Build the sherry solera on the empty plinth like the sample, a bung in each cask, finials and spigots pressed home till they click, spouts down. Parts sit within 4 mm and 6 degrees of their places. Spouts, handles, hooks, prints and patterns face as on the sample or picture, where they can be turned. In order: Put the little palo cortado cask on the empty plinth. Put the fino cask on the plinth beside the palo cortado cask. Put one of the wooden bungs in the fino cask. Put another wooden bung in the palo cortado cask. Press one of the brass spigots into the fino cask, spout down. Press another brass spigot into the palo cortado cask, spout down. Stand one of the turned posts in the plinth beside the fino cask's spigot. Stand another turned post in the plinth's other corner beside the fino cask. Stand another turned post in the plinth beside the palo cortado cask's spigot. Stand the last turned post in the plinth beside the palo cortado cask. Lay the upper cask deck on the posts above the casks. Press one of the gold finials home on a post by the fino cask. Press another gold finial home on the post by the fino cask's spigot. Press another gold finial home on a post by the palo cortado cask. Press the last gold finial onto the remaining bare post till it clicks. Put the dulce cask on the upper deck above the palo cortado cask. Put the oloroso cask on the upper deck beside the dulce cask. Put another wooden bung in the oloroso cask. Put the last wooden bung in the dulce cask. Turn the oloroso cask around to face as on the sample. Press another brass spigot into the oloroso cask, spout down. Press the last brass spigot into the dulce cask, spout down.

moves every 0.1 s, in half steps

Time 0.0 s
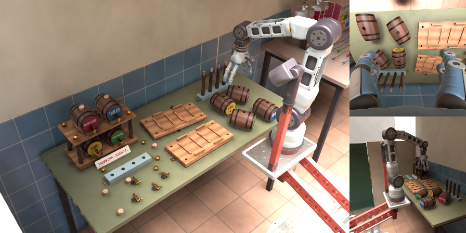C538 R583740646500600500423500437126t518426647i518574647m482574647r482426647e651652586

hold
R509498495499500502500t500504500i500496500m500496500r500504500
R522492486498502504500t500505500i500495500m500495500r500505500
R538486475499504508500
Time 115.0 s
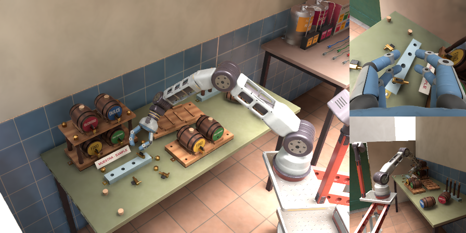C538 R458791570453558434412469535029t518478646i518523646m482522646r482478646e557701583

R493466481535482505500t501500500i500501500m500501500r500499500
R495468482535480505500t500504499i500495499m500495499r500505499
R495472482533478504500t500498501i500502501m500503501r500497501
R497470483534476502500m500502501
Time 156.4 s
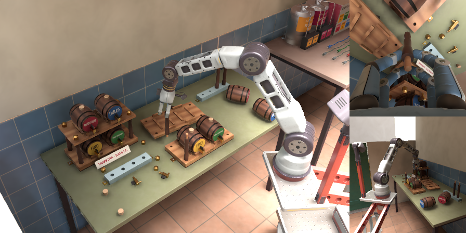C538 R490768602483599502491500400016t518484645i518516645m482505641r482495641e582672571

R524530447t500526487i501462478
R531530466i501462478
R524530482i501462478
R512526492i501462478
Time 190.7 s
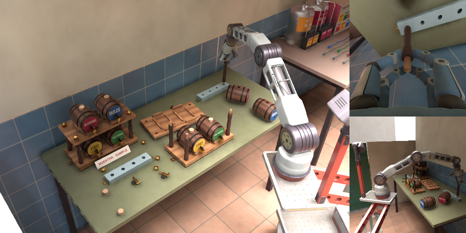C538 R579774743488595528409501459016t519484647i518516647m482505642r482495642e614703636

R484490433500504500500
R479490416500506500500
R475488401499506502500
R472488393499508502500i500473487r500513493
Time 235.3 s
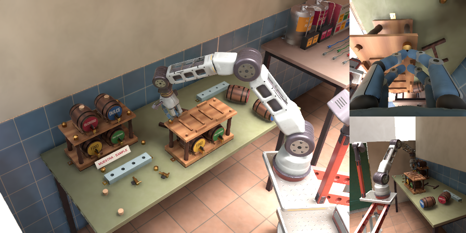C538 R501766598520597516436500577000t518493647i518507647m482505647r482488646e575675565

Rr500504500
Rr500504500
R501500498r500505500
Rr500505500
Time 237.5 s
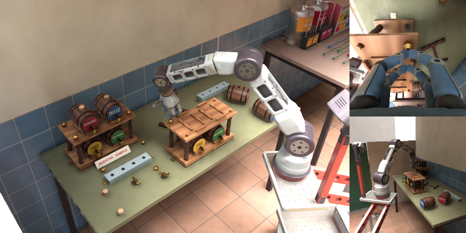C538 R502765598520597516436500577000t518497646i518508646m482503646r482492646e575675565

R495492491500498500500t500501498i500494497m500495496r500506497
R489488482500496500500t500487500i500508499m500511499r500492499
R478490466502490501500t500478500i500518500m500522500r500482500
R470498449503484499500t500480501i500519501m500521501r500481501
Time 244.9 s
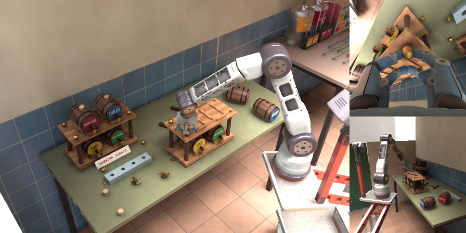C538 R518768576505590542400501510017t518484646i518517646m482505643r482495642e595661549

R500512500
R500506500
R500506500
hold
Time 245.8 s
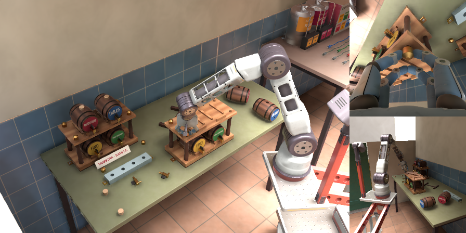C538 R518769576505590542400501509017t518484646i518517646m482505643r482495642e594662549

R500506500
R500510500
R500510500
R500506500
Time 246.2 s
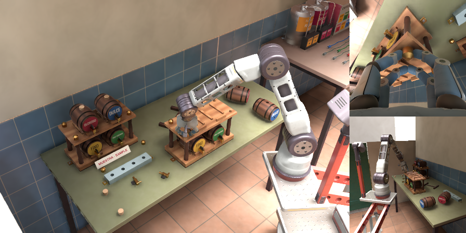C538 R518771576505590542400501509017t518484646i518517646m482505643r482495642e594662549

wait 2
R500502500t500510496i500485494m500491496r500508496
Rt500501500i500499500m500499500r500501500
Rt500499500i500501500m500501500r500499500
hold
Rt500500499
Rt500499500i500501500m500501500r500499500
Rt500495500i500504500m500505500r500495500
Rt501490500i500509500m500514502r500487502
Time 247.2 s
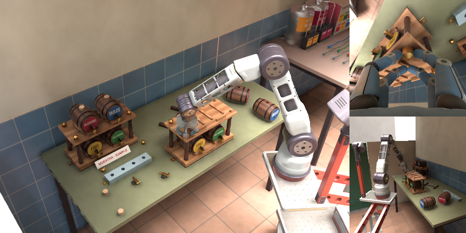C538 R518771576505591542400501509024t518481646i518520646m482508643r482491643e593662549

Rt501489500i500511500m500518503r500482503
Rt500494500i500507500m500516503r500485503
Rt500498500i500503500r500490501
Ri500499500r500495501
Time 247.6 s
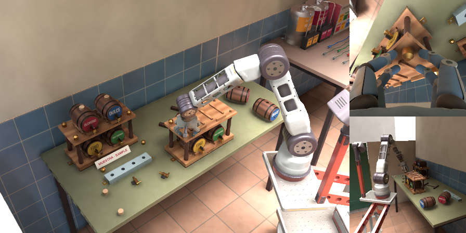C538 R518771576505590542400501509043t518471647i518530646m482526646r482474646e593662549

Ri500499500m500502500
hold
Rm500501500
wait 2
R500484500t500503500i500497500m500496500r500504500
R500470500t500505500i500496500m500495500r500505500
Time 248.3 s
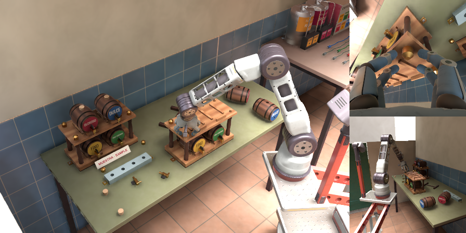C538 R518769576505591542400501509039t518473646i518528646m482527647r482473647e594662549

R500462500i500496500m500495500r500505500
R500468500t500505500i500496500m500495500r500505500
R500478500496500500500t500505500i500496500m500495500r500505500
R499492502491500500500t500505500i500496500m500495500r500505500
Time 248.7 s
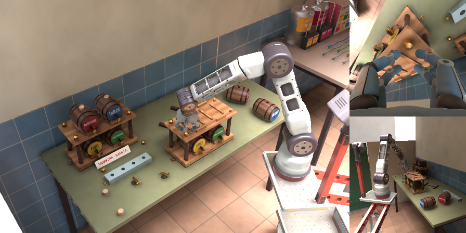C538 R518764576504591541400501509028t518479646i518523646m482521647r482479647e597661549

R498502504490500502500t500505500i500496500m500495500r500505500
R501506503490500502500t500505500i500496500m500495500r500505500
R502508501491500500500t500505500i500496500m500495500r500505500
R501508503491500500500t500505500i500496500m500495500r500505500
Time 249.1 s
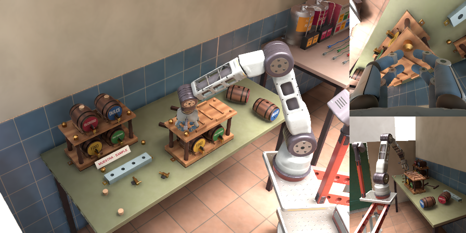C538 R518765576504594534400501509017t518485646i518518646m482515647r482485647e598660550

R499508502493500501500t500505500i500496500m500495500r500505500
R499506502493500501500t500505500i500496500m500495500r500505500
Rt500505500i500496500m500495500r500505500
R500500500t500505500i500496500m500495500r500505500
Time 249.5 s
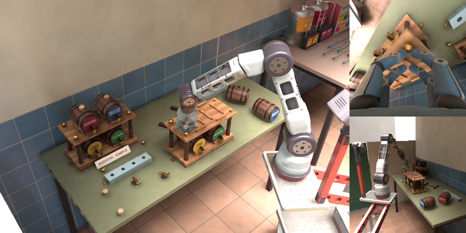C538 R518766577503595531400500509006t518492646i518514646m482509647r482491647e598660551

Rt500505500i500496500m500495500r500505500
Ri500496500m500496500r500505500
Ri500496500m500497500
Rt500499500i500495500r500503499
R500498500t500499500i500495500m500497499
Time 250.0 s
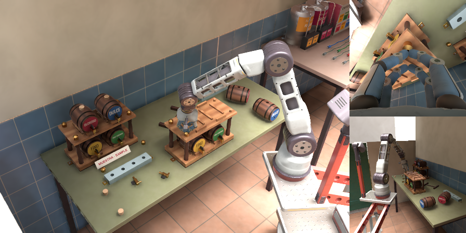C538 R518766576503595531400500509000t518494647i518509647m482507648r482494648e598660551

R502500501t500501499i500499499m500496498r500504498
R502506501t500510496i500488494m500485493r500515493
R502514501t500517491i500478487m500475485r500525485
R500518500t500512495i500484493m500482491r500519491
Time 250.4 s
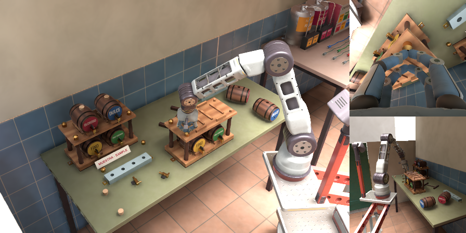C538 R518766576503595531400500509000t518495646i518508646m482505647r482495647e598660551

R499524502t500507497i500491496m500489495r500511495
R501528503t500506498i500492497m500490496r500510496
R503530503
R503528503
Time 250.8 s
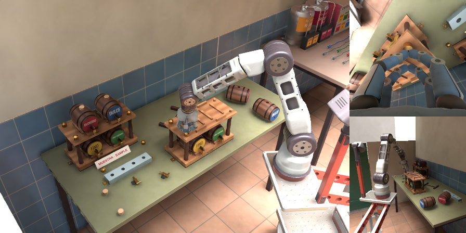C538 R518767576502595530400499509000t518496646i518509646m482506647r482494647e598660552

R501522503
R501512503
R502500501
R502490501
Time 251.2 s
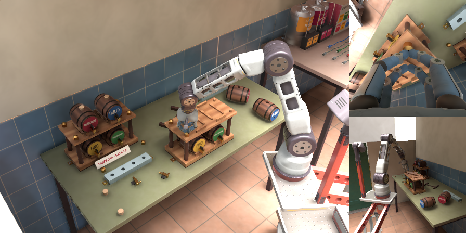C538 R518766576503595530400500509000t518496646i518508646m482506647r482494647e598660552

R500486500
R500488500t500506497i500491496m500489495r500511495
Rt500507497i500490496m500487494r500513494
Rt500508496i500488495m500486493r500514493
Ri500487494m500485493r500515493
R498500499t500508496
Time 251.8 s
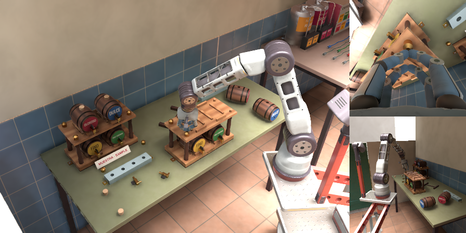C538 R519765576503595531400500509000t518497646i518508646m482506647r482495647e599660551

R490494498500498500500t500501497i500494496m500493495r500507495
R480488495502496501500t500488500i500507500m500508499r500492499
R460488491501492503500t500481501i500517501m500519500r500481500
R441492489502488505500t500482502i500518502m500519501r500481501
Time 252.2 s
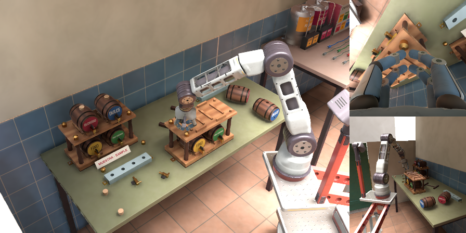C538 R514763575502595532400500506012t518486646i518513646m482512646r482488646e597661551

R420496483504484506500t500489501i500512501
R405494481506480507500t500496500m500505500r500495500
R394494478507474510500
R389494478508470512500
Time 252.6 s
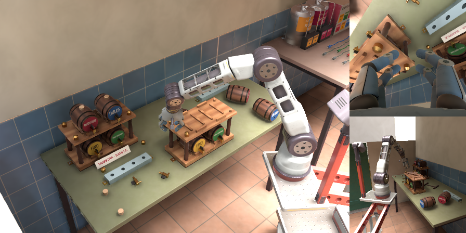C538 R496761572493594534400495493034t518475647i518525647m482525647r482475647e587666549

R387500477509468513500
R387508477512466512500
R390520476514466513500
R394534478515466511500
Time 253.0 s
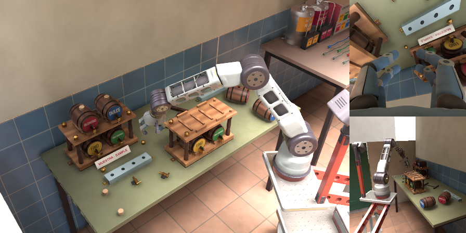C538 R473763568478590538405489470034t518475647i518525647m482525647r482476647e575674547

R400548479517466512500
R403560480518466513500
R412570482520466514500
R417580484521466512500
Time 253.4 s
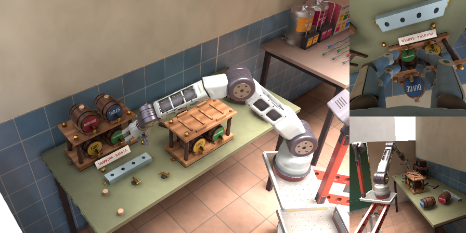C538 R453773564462583541416487447034t518475647i518525647m482525647r482476647e563685544

R420582483522468510500
R420584483522470510500
R420584483522474510500
R423584487522476510500
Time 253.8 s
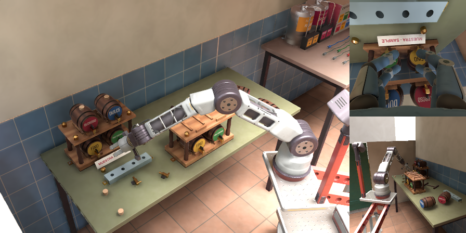C538 R436789561448574544429492430034t518475647i518525647m482525647r482476647e551700541

R427580487520478509500
R433572487516482507500
R441560489513486506500
R451548491511490505500
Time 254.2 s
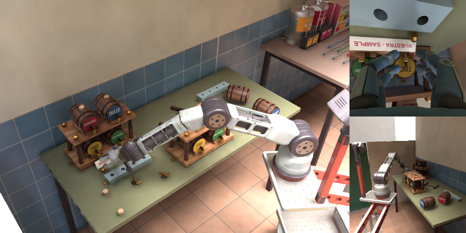C538 R422804558440566545439498421034t518475647i518525647m482525647r482476647e542718538

R465534495509492504500
R476526496
R487512500502498501500
hold
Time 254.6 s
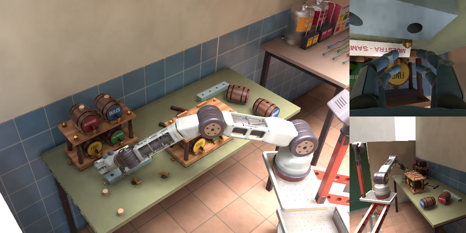C538 R416809557437563545442501419034t518475647i518525647m482525647r482476647e539727538

hold
R500502500
hold
R499506502
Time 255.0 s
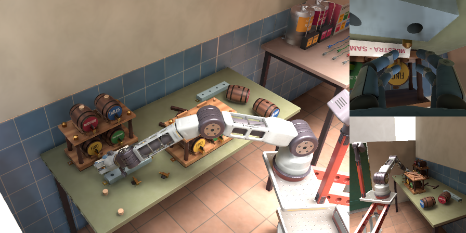C538 R416809557437563545442501419034t518475647i518525647m482525647r482476647e539727538

R497510503502500501500
R493520506
R490526507
R490526508
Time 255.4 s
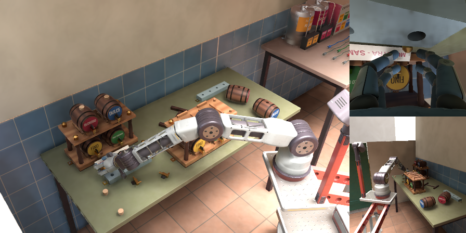C538 R415813559437563546442501419034t518475647i518525647m482525647r482476647e538730538

R492524507
R493516506
R497514503
R497506501
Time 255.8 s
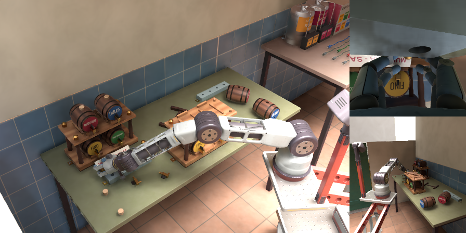C538 R413817560437563546442501419034t518475647i518525647m482525647r482476647e537735539

hold
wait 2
Rt500504500i500496500m500496500r500504500
Rt500508500i500492500m500493500r500507500
Rt500511500i500489500m500490500r500510500
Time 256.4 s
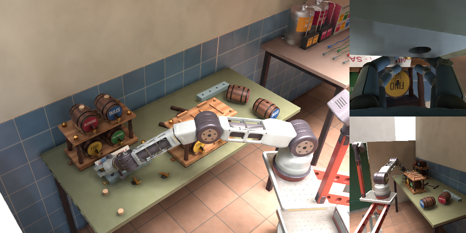C538 R413817560437563546442501419027t518479647i518522647m482522647r482479647e537735539

Rt500506500i500494500m500495500r500506500
Rt500501500i500499500m500494500r500506500
Rt500507497i500489496m500492497r500508497
Rt500517492i500475489m500480490r500520490
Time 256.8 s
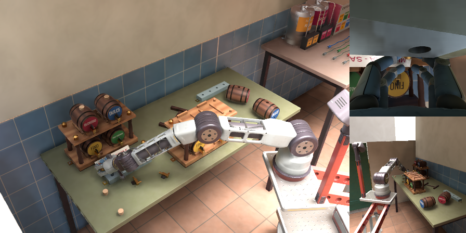C538 R413817560437563546442501419020t518483647i518519648m482513646r482487646e537735539

Rt500524488i500466482m500473484r500527484
Rt500521490i500470485m500482490r500518490
Rt500520491m500484492r500515492
Ri500469485r500516492
hold
Ri500470485
R502498501
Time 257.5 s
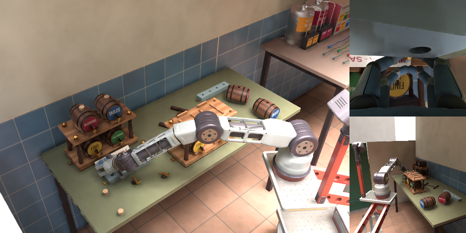C538 R413817560437563546442501419017t518485646i518518647m482506642r482495642e536735539

R509488504i500471486m500485492r500515492
R517476510498502499500t500519492m500485493
R535462520496504498500
R550458529497508497500
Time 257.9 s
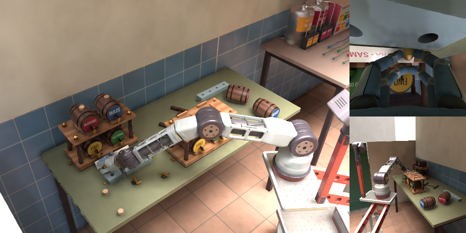C538 R417813562438563546441500419017t518485646i518518647m482506643r482495642e538728540

R567446541497512497500t500518492i500472487m500486493r500514493
R575442547495514496500i500473487m500487493r500513493
R582432551495516496500t500517493i500474488m500488494r500512494
R583434549495518496500
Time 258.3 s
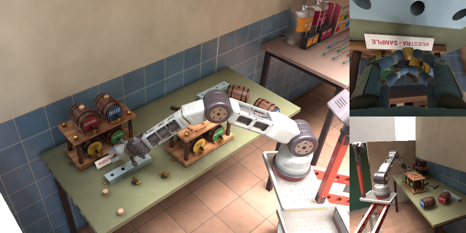C538 R432801571443566549434500425017t518485646i518518647m482506643r482495643e546708543

R585432550495520496500
R584434551494522495500
R584432551495522496500t500516493i500475489m500489494r500511494
R584434551496522494500m500489495r500511495
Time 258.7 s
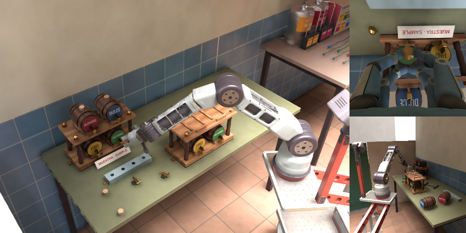C538 R449788581452569554424499435017t518485647i518518647m482506643r482495643e557692547

R584432551498524495500
R583434549497524497500
R583434549497524497500
R586436552499526497500
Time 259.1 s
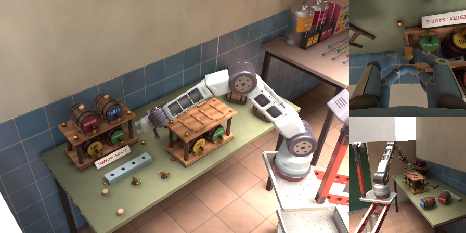C538 R467775591463571560415499447017t518485647i518518647m482506643r482495643e569679551

R588442553500526496500t500515494i500476490m500490495r500510495
R589448556500526496500
R593458557501526498500
R594466558503526499500
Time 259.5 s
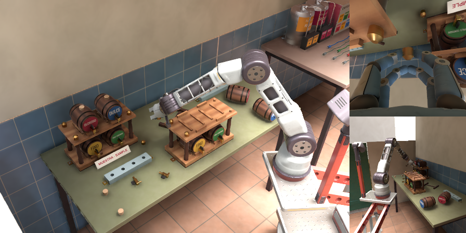C538 R485764602475572565407501463017t518484647i518518647m482506643r482495643e581670554

R598478560503524499500
R600486561503524499500
R602494562504524500500
R602496562505524498500
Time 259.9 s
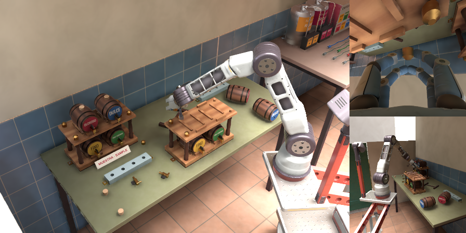C538 R506761614486570570402501479017t518484647i518518647m482506643r482495643e591664557

R600498561505522498500
R600500561506522501500
R602502562506520501500
R602500562506520501500
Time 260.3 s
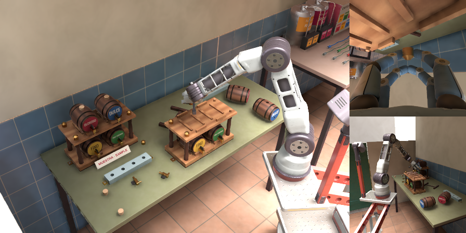C538 R527761626496567574400502493017t518484647i518518647m482506643r482495643e600660560

R600498561506518501500
R596500559506516501500i500477490m500491495r500509495
R588500553504514500500
R574502545504512500500
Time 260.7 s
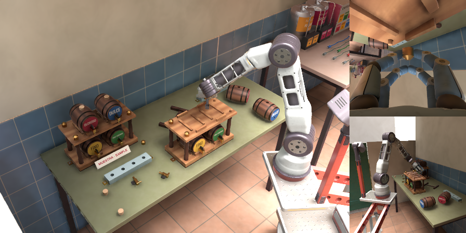C538 R546761638504564576400501505017t518484647i518518647m482506643r482495643e608657563

R559500535504508500500i500476490
R547502528503506499500t500516493i500475489m500489495r500511495
R527510517
R512518508
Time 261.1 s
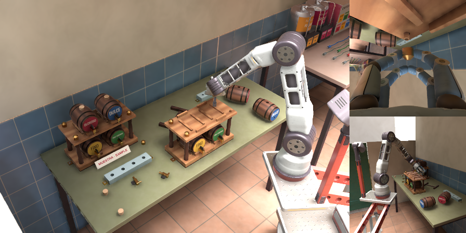C538 R556761644508563577400501509017t518485647i518518647m482506643r482495643e611657564

R502516501
hold
hold
R500500500
hold
